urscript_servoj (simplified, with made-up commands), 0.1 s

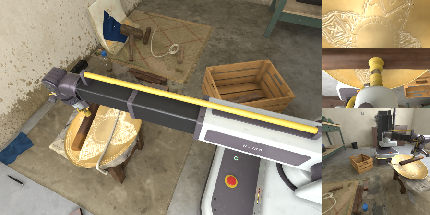R joints -5 90 173 155 -1 -103 -24, 809 61 380, -24 -4 -97, 47 -88 -8, 0. Torso joints 74. Camera 362 324 1023, 24 -52 -82, -92 -40 -2
servoj([-0.0853, 1.5634, 0.173, 0.155, -0.0224, -1.8051, -0.4179])
rq_move(255)
set_torso([0.074])

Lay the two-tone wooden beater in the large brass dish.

servoj([-0.0879, 1.5623, 0.173, 0.155, -0.0228, -1.8044, -0.4182])
